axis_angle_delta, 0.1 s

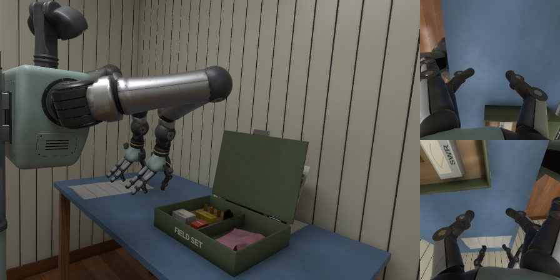R 414 -70 949, 2 25 -97, -100 5 -1, 58, tips 0 -39 145, 23 102 129, 0 37 147, -23 103 129. L 421 122 949, 1 23 -97, 100 -3 0, 58, tips 0 39 145, 23 -98 133, 0 -37 147, -23 -100 131. Base. Camera -173 -947 1266, 70 70 -11, 71 -70 7

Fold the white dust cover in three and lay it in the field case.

right position: 0.1 0.0 0.0; gripper: 5.9; thumb: 0.0 0.0 0.0; index: 0.0 0.0 0.0; middle: 0.0 0.0 0.0; ring: 0.0 0.0 0.0
left position: 0.1 0.0 0.0; gripper: 5.8; thumb: 0.0 0.0 0.0; index: 0.0 -0.5 -0.5; middle: 0.0 0.0 0.0; ring: 0.0 -0.3 -0.3
base: 0.1 6.4 0.0
